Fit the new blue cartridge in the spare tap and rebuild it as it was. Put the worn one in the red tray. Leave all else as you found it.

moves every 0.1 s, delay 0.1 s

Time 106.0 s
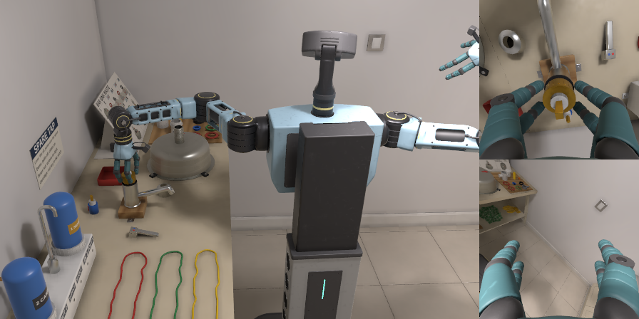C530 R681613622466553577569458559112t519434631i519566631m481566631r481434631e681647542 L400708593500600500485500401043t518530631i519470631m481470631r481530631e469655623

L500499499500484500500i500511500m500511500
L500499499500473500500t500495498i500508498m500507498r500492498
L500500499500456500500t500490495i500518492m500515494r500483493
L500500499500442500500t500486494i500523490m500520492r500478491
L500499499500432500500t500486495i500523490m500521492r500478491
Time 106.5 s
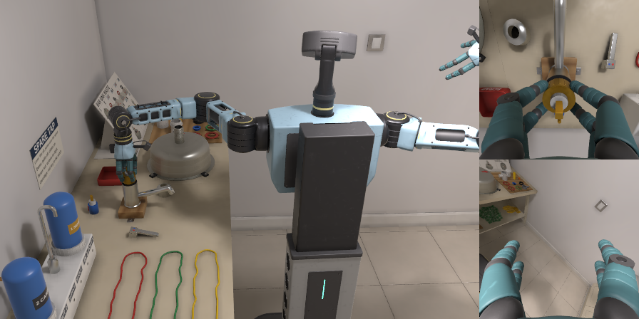C530 R681613622466553577569458559112t519434631i519566631m481566631r481434631e681647542 L400708593500600500511500401029t519522631i519477631m481478631r481522631e469655623

L500499499500427500500t500484494i500526489m500523491r500475489e500497500
L500499499500425500500t500482493i500529487m500525489r500473487
L500499499501424500500i500530486m500526488r500471486
L500499499501424501500t499482493
L500498500500424501500
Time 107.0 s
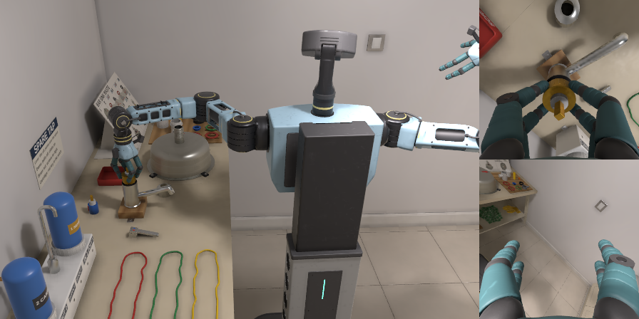C530 R681613622466553577569458559112t519434631i519566631m481566631r481434631e681647541 L400708593500600500588500452027t520521630i519478631m481479630r481521630e469655623

L500498500500425500500e502497501
L500498500500425500500
L500498500501425500500
L500498500500424500500
L499498499500424500500
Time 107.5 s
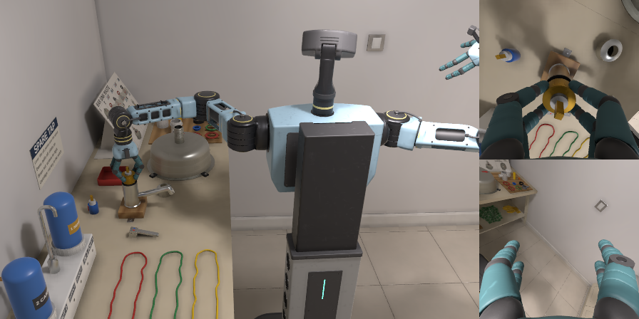C530 R681613622466553577569458559112t519434631i519566631m481566631r481434631e681647541 L400708593500600500587500549027t519521630i519478631m481480630r481521630e470654623

L499498499500424500500e499495500
L499498499500425501500
L499498499500425501500
L499499499500425501500
L499499499500424500500
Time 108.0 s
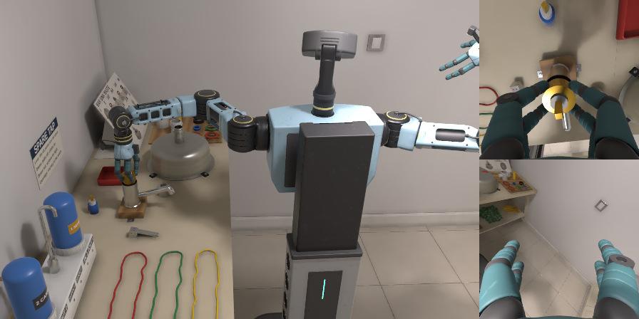C530 R681614622466553577569458559112t519434631i519566631m481566631r481434631e681647541 L400708593500600500503500600027t519521630i519478631m481479630r481521630e470654623

L499498499500424500500
L499498499500424500500
L499497499500424500500e500496500
L499496499500424500500
L500495498500424500500
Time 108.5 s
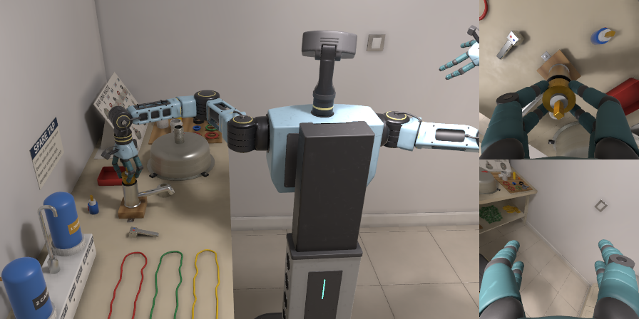C530 R681613622466553577569458559112t519434631i519566631m481566631r481434631e681647541 L400708593500600500416500555027t519521630i519478631m481479630r481521630e470654623

L500496498500428500500
L500497499500447500500
L500498499
hold
hold
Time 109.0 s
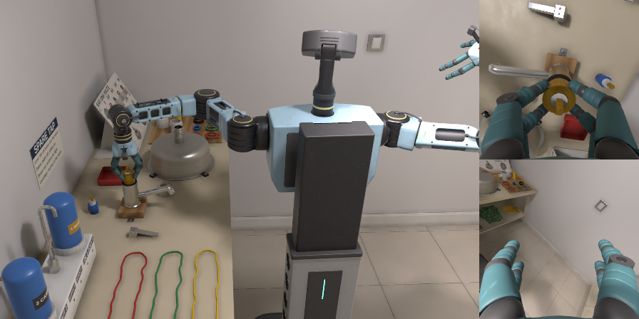C530 R681613622466553577569458559112t519434631i519566631m481566631r481434631e681647541 L400706593500600500403500474027t519521630i519478631m481480630r481521630e469653623

Lt499488497i501522492m501517494r501480492
Lt499489497i501521492m501516494r501481492
Li501521491m501516494r501480492
Li501521491m501516494r501480492
Li501521491m501516494r501480492
Li501521492m501516494r501480492
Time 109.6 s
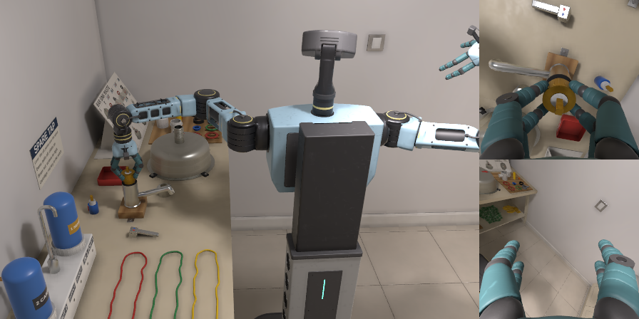C530 R681613622466553577569458559112t519434631i519566631m481566631r481434631e681647541 L400706593500600500404500471028t519522630i519478630m481479630r481521630e469653623

L501499499i501521492m501516494r501480492
Li501521492m501516494r501480492
Li501521492m501516494r501480492
L500499499i501521492m502516494r501480492
Li502521492m502516494r502480492
Li502521492m502516494r502480492
Li502521492m502516494r502480492
L500495499i502521492m502516494r502480492
L500489499i502521492m502516494r502480492
L500480499i502521492m502516494r502480492
L500470499i502521492m502516494r502480492
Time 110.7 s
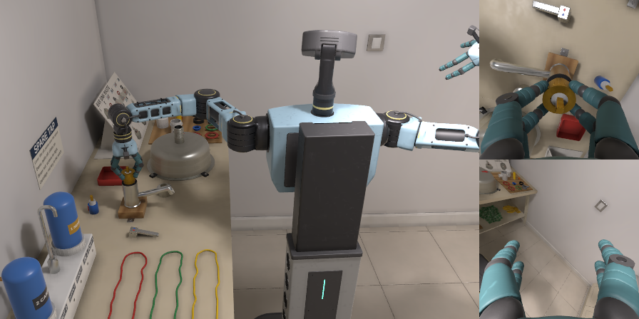C530 R681613622466553577569458559112t519434631i519566631m481566631r481434631e681647541 L400705593500600500404500471028t519522630i519478630m481479630r481521630e470652623

L500459500500506500500t499487496i502523491m502518494r502478491
L500448501500516500500t499485495i502526489m502521492r502475489e500474498
L500448510500529500500t499483494i502529487m502524490r502473487e501473498
L499457524500540500500t499482493i502530486m502525489r502471486
L498482537500547500500i502530486m502525489r502471486
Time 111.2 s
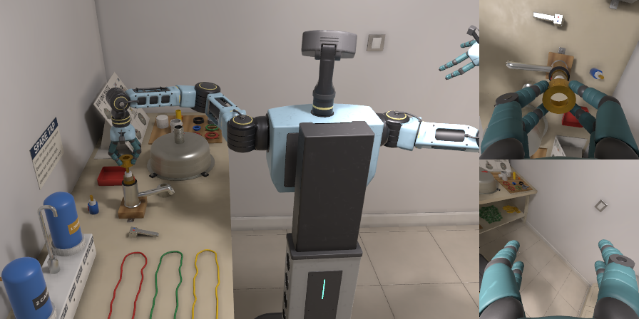C530 R681613622466553577569458559112t519434631i519566631m481566631r481434631e681647541 L400690594500600500401500484027t519521630i519478630m481479630r481521630e469645623

L498514545500551500500i502530486m502525489r502472487
L498542546500552500500i502530486m502526489r502472487
L498559543501552500500i502530486m502526489r502472487
L498567538501552500500i502530486m502526489r502472487
L499571535501552500500i502530486m502525489r502472487e505529503
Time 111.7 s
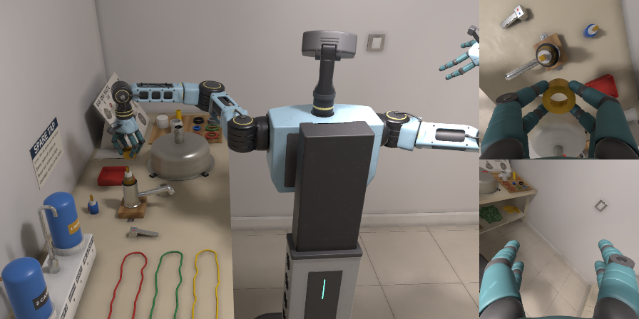C530 R681613623466553577569458559112t519434631i519566631m481566631r481434631e681647541 L399694610500600499413500549027t519521630i519478630m481479630r481521630e473647625

L499573532501552500500i502530486m502525489r502472487e504529501
L500574531500552500500i502530486m502525489r502472487
L500572527501550500500i502530486m502526489r502472487
L500567523501545500500i502530486m502526489r502472487
L500558516501535500500i502530486m502525489r502472487
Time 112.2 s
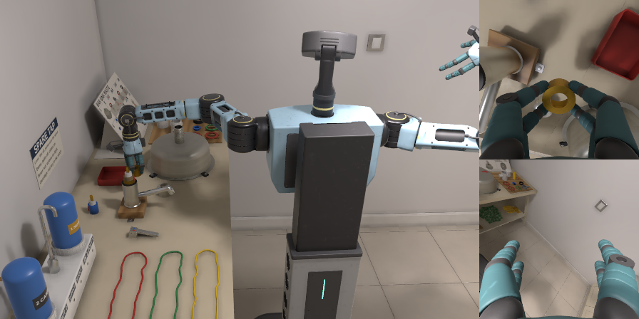C530 R681613622466553577569458559112t519434631i519566631m481566631r481434631e681648542 L399722624501600499465501594027t519521630i519478630m481479630r481521630e474659625

L500548508501521501500i502530486m502525489r502472487
L500534502i502530486m502525489r502472486
L500520500i502530486m502526489r502472486
Li502530486m502526489r502472486
Li502530486m502526489r502472487
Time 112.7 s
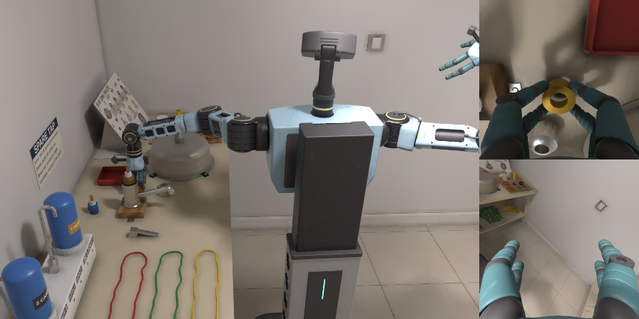C530 R681613622466553577569458559112t519434631i519566631m481566631r481434631e681648542 L398740628500600500496500600027t519521630i519478630m481479630r481520630e473668623

L500500499i502530486m502526489r502472487
Li502530486m502526489r502472487
Li502530486m502526489r502472487
L500499499500499500500t499491498i501516495m501513496r501485495
L500499499500496500500t500501500i500501500m500500499r500500499
L500498499500495500500t500502500i500498500m500498500r500502500
Lt500504500i500496500m500496500r500504500
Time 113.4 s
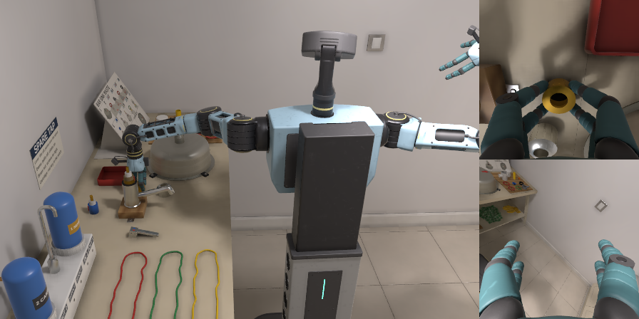C530 R681613622466553577569458559112t519434631i519566631m481566631r481434631e681648542 L398741628500600500495500600029t519522630i519477631m481478630r481521630e473669623

L500498499t500506500i500494500m500494500r500506500
L500497499t499507501i500494500m500493501r500507501
L500490499t499505501i500497500
L500480499t499502501m500497501
L500463498500500502500m500499500r500501500e507481507
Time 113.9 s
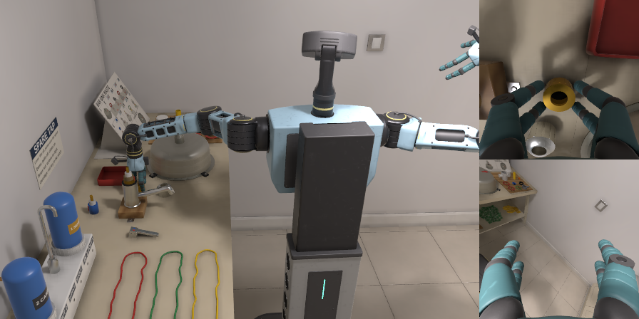C530 R681613622466553577569458559112t519434631i519566631m481566631r481434631e681648542 L398740628500600500491500600043t519530631i519470631m481471631r481529631e473668623

L500447495500500506500e515475511
L500434490499501511500e525471514
L501427483499501515500
L501425475499501518500
L500426468499501519500
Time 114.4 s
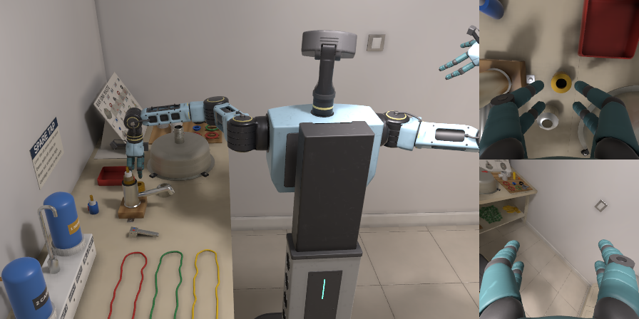C530 R681613622466553577569458559112t519434631i519566631m481566631r481434631e681647541 L398720626490600500492499600044t518530631i519470631m481470631r481530631e480660627

L499430460498502519500
L499434454498502519500
L498443446498502519500
L498454438498501520500e510491502
L497478441497501519500
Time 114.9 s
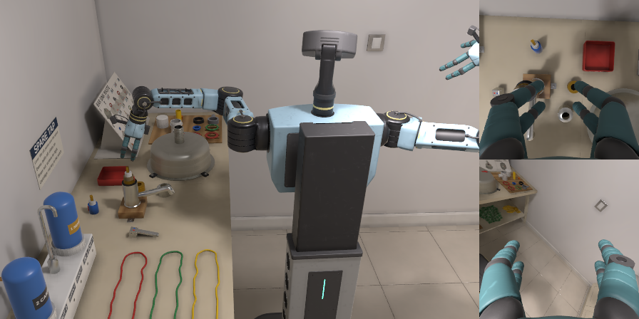C530 R681614622466553577569458559112t519434631i519566631m481566631r481434631e681647541 L397693611465594500494498600044t518530631i519470631m481470631r481530631e489653630

L498507451497501517500
L498529467497500513500
L499537481498500508500
L500530491
L500519495
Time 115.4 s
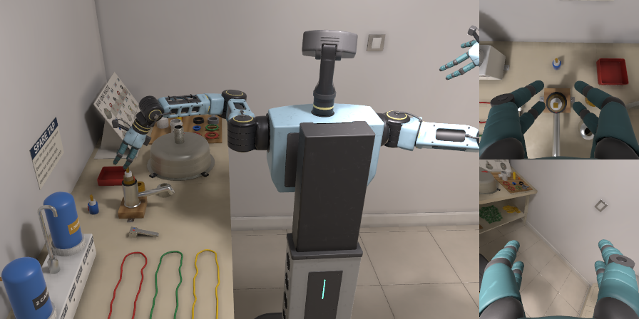C530 R681614622466553577569458559112t519434631i519566631m481566631r481434631e681647541 L396694594446584498496500600044t518530631i519470631m481470631r481530631e493657630

hold
hold
hold
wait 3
L499500500
hold
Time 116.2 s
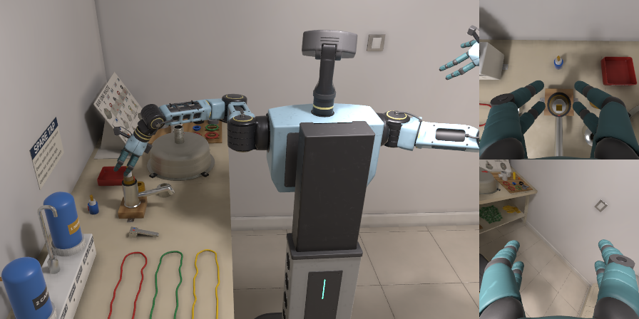C530 R681614622466553577569458559112t519434631i519566631m481566631r481434631e681647541 L396698593445584498496500600044t518530631i519470631m481470631r481530631e493660630

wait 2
Lm500507500r500492500
Lm500506501
Lm500509499r500491499
Lm500509499r500491499
Lm500510499r500491499
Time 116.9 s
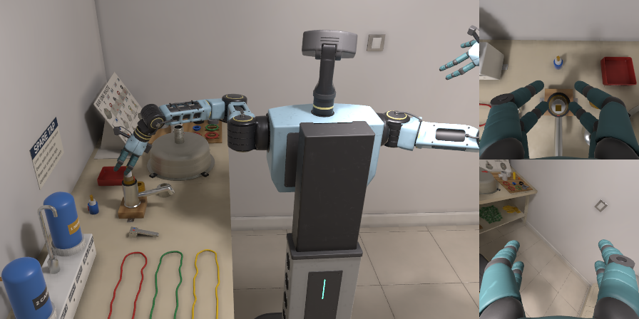C530 R681614622466553577569458559112t519434631i519566631m481566631r481434631e681647541 L396698593445584498496500600044t518530631i519470631m481477631r481522631e493660630

Lm500509499r500492499
Lm500509499r500492499
Lm500509498r500492498
Lm500509498r500492498
Lm500509497r500492498
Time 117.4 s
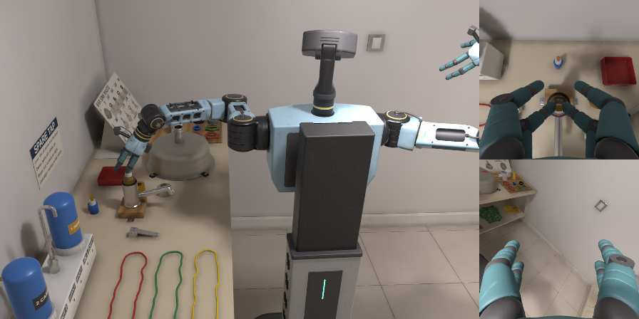C530 R681614622466553577569458559112t519434631i519566631m481566631r481434631e681647541 L396698593445584498496500600044t518530631i519470631m481489630r481511629e493660630

Lm500510497r500492498
hold
L499501499r500492497
Lr500491497
L499500499
L499494499
L499486499
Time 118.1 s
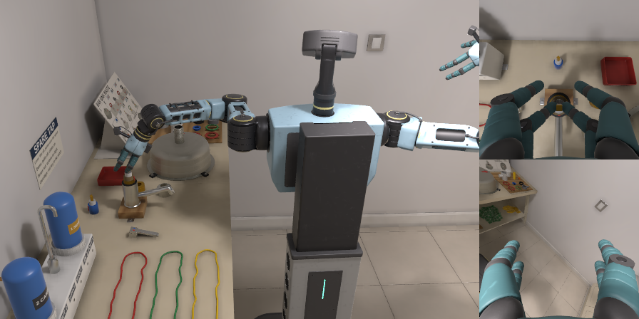C530 R681614622466553577569458559112t519434631i519566631m481566631r481434631e681647541 L396698593445584498496500600044t518530631i519470631m481490630r481511630e493660630

L499475499
L498468502
L490471516500503500500
L480481533500506500500
L470498551500510499500
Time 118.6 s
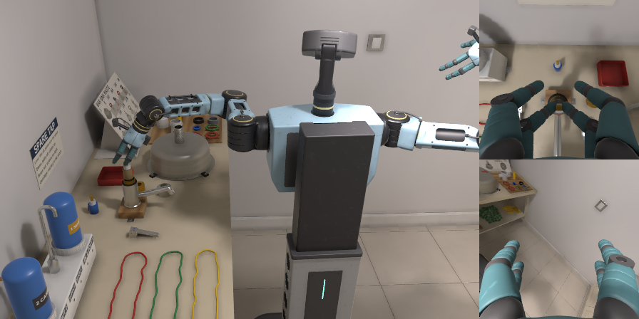C530 R681614622466553577569458559112t519434631i519566631m481566631r481434631e681647541 L396690594445584498497500600044t518530631i519470631m481490630r481511630e492656630

L463514563500513499500
L460527569500514499500
L460534570501515500500
L461538569501515500500
L462540569502515501500
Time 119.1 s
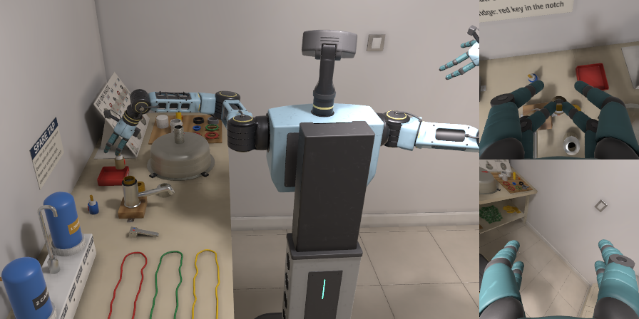C530 R681613622466553577569458559112t519434631i519566631m481566631r481434631e681647541 L382694618447585505512501599044t518530631i519470631m481490630r481511630e486657629

L463542567502515501500
L465542563502515502500
L471538552502514502500
L478530539502513502500
L487520523
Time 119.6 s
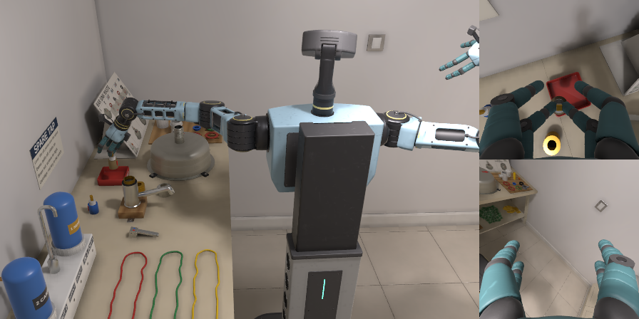C530 R681613622466553577569458559112t519434631i519566631m481566631r481434631e681647541 L368710644448584516531501595044t518530631i519470631m481490630r481511630e472664624

L494510511
hold
L500500501501501500500
hold
hold
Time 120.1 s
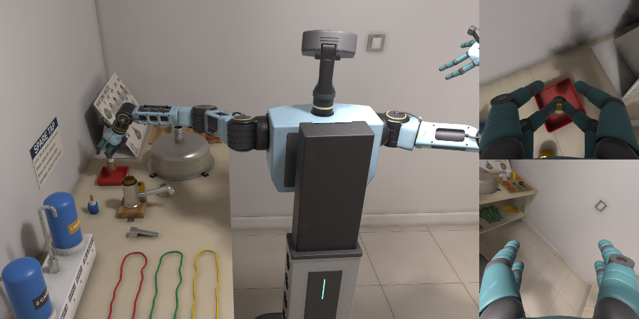C530 R681613622466553577569458559112t519434631i519566631m481566631r481434631e681647541 L365715650449583521538500593044t518530631i519470631m481490630r481511630e467665621

L500509499e498500500
L500517499
L500523499
L500524499
L500523499
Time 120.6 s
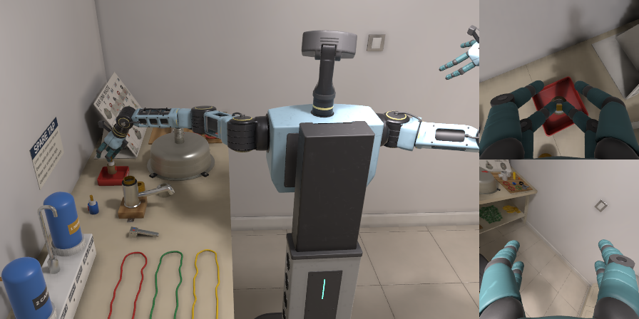C530 R681613622466553577569458559112t519434631i519566631m481566631r481434631e681647541 L365720650449583521538500592044t518530631i519470631m481490630r481511630e467666620

L500521499
L500515498
hold
hold
hold
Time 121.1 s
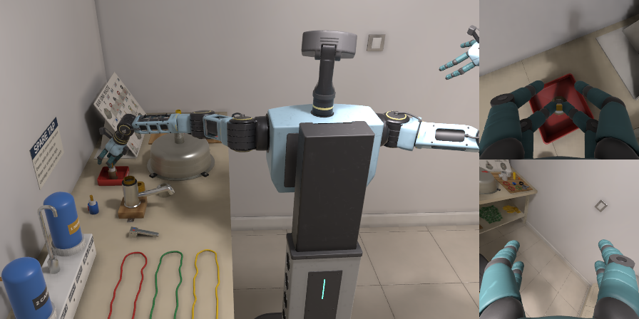C530 R681613622466553577569458559112t519434631i519566631m481566631r481434631e681647541 L365726650449583521538500592044t518530631i519470631m481490630r481511630e466670619

hold
hold
L500500500501498499500m500507497r500493497
L500499499503496499500m500502499r500498499
L500499499503496499500t500501500i500499500m500499500r500501500
L499499499t500504500i500496500m500497500r500504500
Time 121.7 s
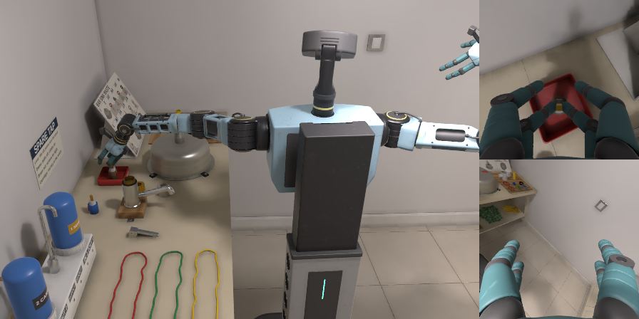C530 R681614622466553577569458559112t519434631i519566631m481566631r481434631e681647541 L365726650449584521537499593044t518530631i519470631m481489630r481511630e466670619

L499498499t500506500i500494500m500495500r500505500
L500495499t500510500i500489500m500474500r500525500
L500482499t500505499i500494500m500477500r500523500
L500470495500498499500t500501500i500499500m500482500r500518500
L499467475502492494500t500498500
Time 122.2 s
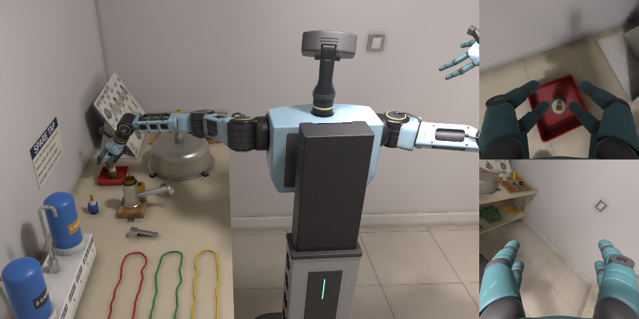C530 R681613622466553577569458559112t519434631i519566631m481566631r481434631e681647541 L365725650449583521535497594061t518539631i519462631m481472631r481528631e466669619

L499472451505483487500
L498484430507474480500
L497494418508466475500e470480483
L497503413507461472500
L497507411505459472500
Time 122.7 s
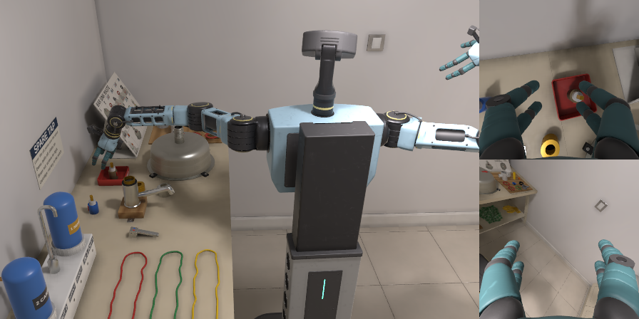C530 R681614622466553577569458559112t519434631i519566631m481566631r481434631e681647541 L364715632460590516511487599057t518537631i519464631m481465631r481536631e462662618

L498511412502457472500
L497512416499457474500
L498513429497460476500
L498512445496466481500
L499507466497476487500
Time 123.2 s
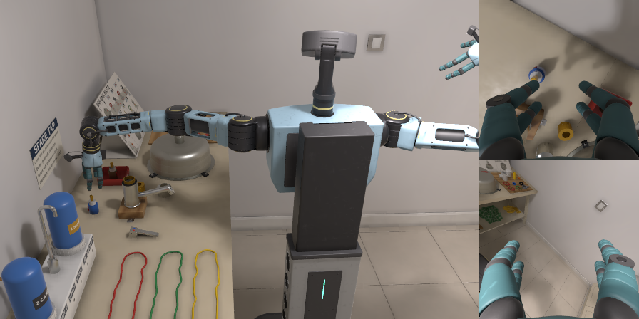C530 R681613622466553577569458559112t519434631i519566631m481566631r481434631e681647542 L363720600489599504452491587057t518537631i519464631m481464631r481536631e446660602

hold
L501500494
hold
hold
hold
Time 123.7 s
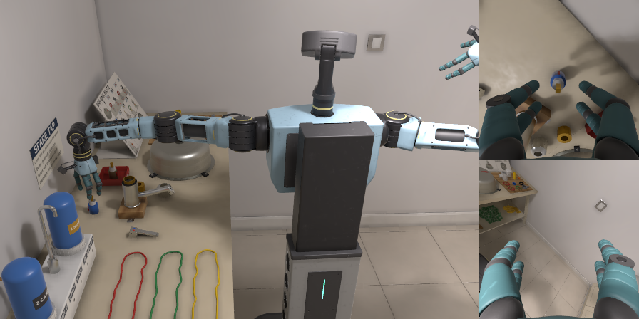C530 R681613622466553577569458559112t519434631i519566631m481566631r481434631e681647541 L363722591500600500434500576057t518537631i519464631m481464631r481536631e440660593

hold
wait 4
L501506499500502500500t500495500i500505500m500505500r500495500
L502514499499503500500
L502524499499505500500t500495500i500505500m500505500
L502529499500505500500t500495500i500505500m500505500r500495500
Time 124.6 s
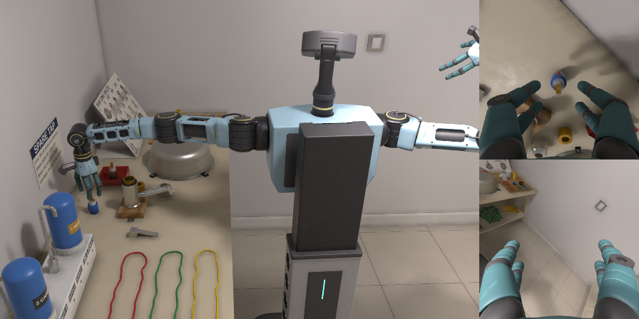C530 R681613622466553577569458559112t519434631i519566631m481566631r481434631e681647541 L364723591500600500436500576051t518533631i519466631m481467631r481533631e440661593

L501531499500505500500t500495500i500505500m500505500r500495500
L500528498t500495500i500505500m500505500
L500522499t500495500i500505500m500505500r500495500
L500515499t500494500i500505500m500505500r500495500
L501509500t500494500i500505500m500505500
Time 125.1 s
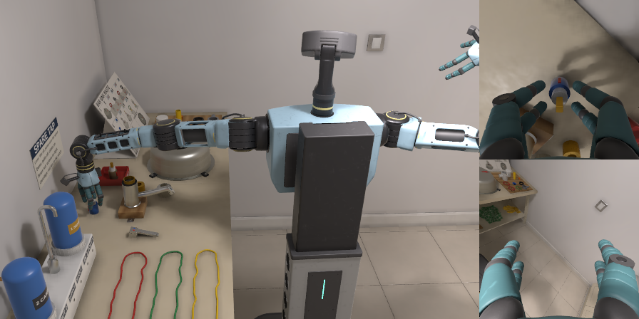C530 R681613622466553577569458559112t519434631i519566631m481566631r481434631e681647542 L364735591500600500440500580038t518526631i519473631m481474631r481527631e439667589

Lt500494500i500505500m500505500r500495500
Lt500494500i500505500m500505500r500496500
Lt500494500i500505500m500505500r500496500
Lt500494500i500505500m500505500r500496500
Lt500494500i500505500m500505500r500496500
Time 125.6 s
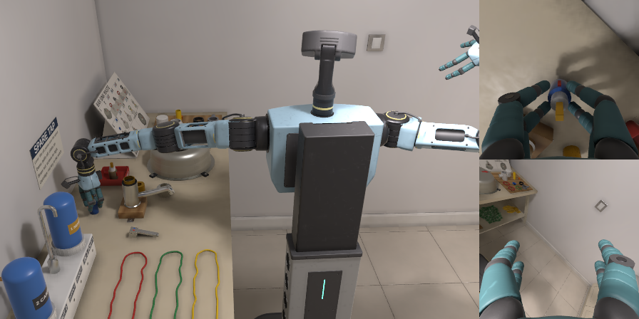C530 R681613622466553577569458559112t519434631i519566631m481566631r481434631e681647541 L364737591500600500440500580021t518517631i519480631m481481631r481521631e439668588

Lt500494500i500505500m500505500r500496500
Lt500500499i500505500m500499500r500496500
Lt500501499i500500499m500499500r500496500
Li500499499r500496500
Lt500495499i500506498m500507498r500497499
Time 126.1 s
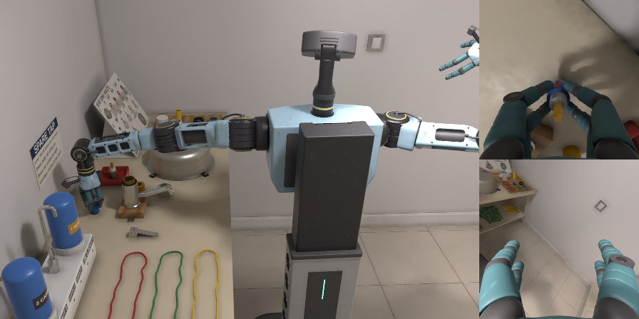C530 R681613622466553577569458559112t519434631i519566631m481566631r481434631e681647541 L364737591500600500440500580014t518514631i519484632m481482631r481516631e439668588

L500499499t500489496i500515495m500515494r500489495
Lt500488495i500519493m500518492r500485493
Li500516494m500516494
Lt500490496
Lm500514495
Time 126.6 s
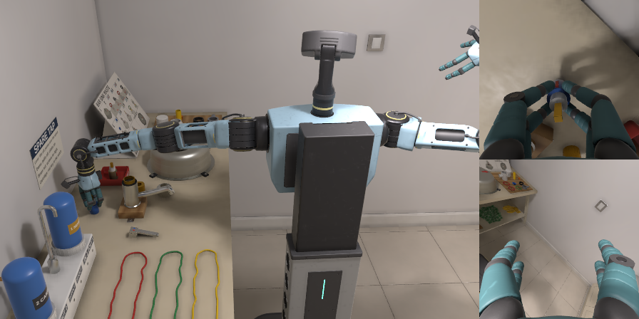C530 R681613622466553577569458559112t519434631i519566631m481566631r481434631e681647541 L364737591500600500440500580009t519512630i519486630m481486630r481513630e439668588

hold
hold
L500490500
L501480500500503500500
L502472500500516501500e505485518
